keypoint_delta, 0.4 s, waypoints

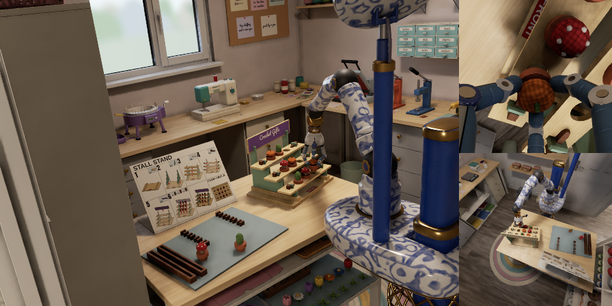R 317 734 1847, -6 100 5, -75 -8 65, 35, tips 0 -25 147, 22 13 146, -22 13 146. Base. Camera 1661, -3 33 94, 99 10 0

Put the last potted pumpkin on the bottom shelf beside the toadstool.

R498514502485500513508501493t500508497i490494496m509496497
